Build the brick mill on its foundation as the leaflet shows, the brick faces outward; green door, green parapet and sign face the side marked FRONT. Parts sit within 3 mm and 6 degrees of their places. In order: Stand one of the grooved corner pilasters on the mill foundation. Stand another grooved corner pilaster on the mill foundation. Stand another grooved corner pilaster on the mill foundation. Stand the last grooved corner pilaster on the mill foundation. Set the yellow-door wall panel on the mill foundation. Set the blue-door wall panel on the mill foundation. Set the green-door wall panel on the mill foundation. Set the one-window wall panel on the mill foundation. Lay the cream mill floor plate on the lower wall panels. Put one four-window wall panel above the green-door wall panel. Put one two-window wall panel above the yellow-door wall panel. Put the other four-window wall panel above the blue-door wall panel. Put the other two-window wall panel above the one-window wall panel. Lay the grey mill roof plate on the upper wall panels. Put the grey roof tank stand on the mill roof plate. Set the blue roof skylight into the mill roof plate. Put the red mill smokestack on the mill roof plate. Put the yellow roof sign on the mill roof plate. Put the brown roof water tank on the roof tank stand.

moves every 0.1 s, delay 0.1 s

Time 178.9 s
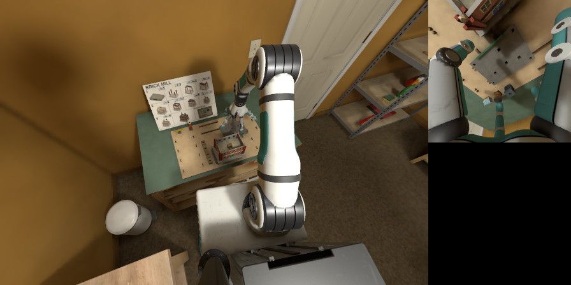C560 R535707409500600500468500595141t500421647i612464629m546563647r454563647l387463629e540569341

R501518502501496501500
R501516500
R500514499
R500512500
R501511499
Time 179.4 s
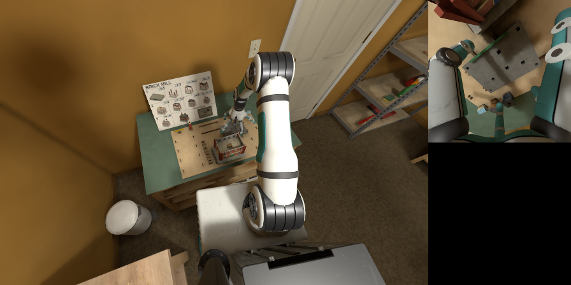C560 R535716409500600500464500593141t500421647i612464629m546563647r454563647l387463629e540575345

R501509499
R501505499
R500503499
hold
R501500499500499500500
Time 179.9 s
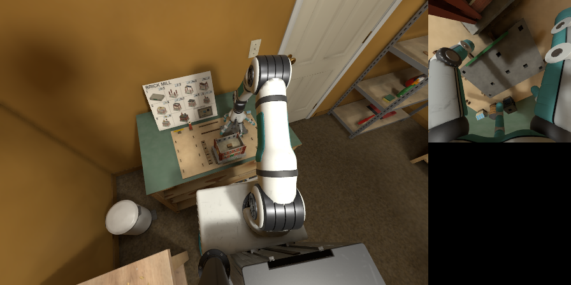C560 R535720409500600500464500593141t500421647i612464629m546563647r454563647l387463629e540577346

hold
hold
R500502499
R500506499
R501510499
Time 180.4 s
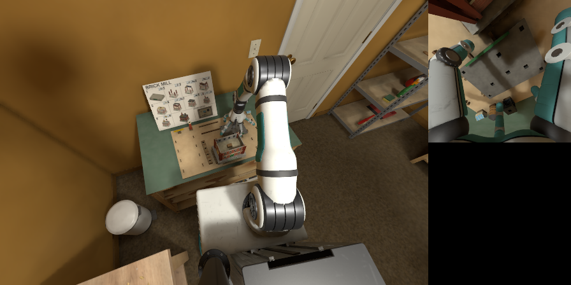C560 R535721409500600500463500593141t500421647i612464629m546563647r454563647l387463629e540578347

R501512500
R501512499
R501508499
R501504499
hold
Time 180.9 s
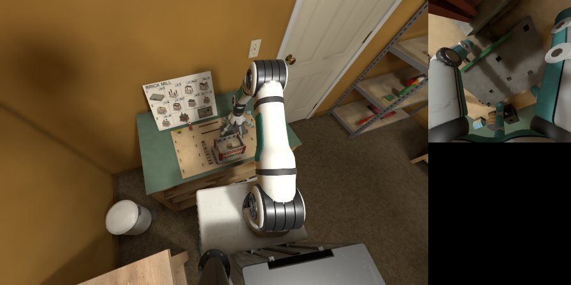C560 R535727409500600500463500593141t500421647i612464629m546563647r454563647l387463629e540582348

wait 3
Rt500503500m499500500r500499500
Rt500506500m497497500r502497500
hold
Rm498497500r502497500
Rm498497500r502497500
Rt500501500m498497500r502497500
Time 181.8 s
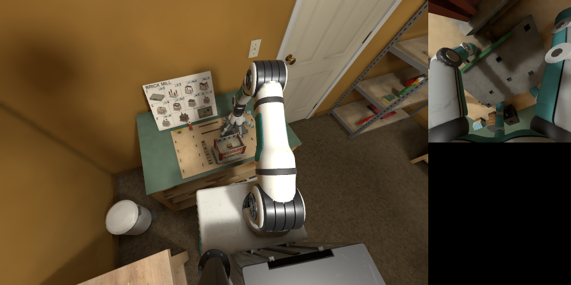C560 R535727409500600500464500593129t500427647i612464629m542559647r457559647l387463629e540582349

Rt500502500m498497500r502497500
Rt500503500m498496500r502497500
Rm498496500r503497500
Rt500503500m498496500r503497500
Rt500503500m500501500r503497500
Rt500503500r502496500
Rt500501500m498498500r501498500
